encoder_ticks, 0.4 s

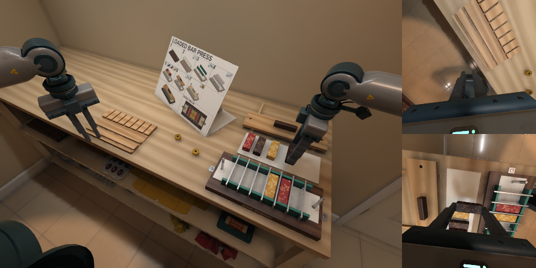R joints 92 38 -92 107 -89 85 -9, 590 -160 89, 2 5 -100, -98 21 -1, 80. L joints 126 85 -123 122 -86 91 90, 429 491 125, 0 0 -100, 80 -59 0, 20. Torso joints 695. Base. Camera 133 26 562, 67 20 -72, 29 -96 0
3089,2478,998,3260,1031,3018,1943,80,3483,3011,654,3437,1074,3084,3072,20,695,0,0,2048

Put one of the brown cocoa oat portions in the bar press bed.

3111,2615,1032,3514,1067,2962,2046,77,3493,3010,641,3435,1073,3080,3071,20,696,0,0,2048
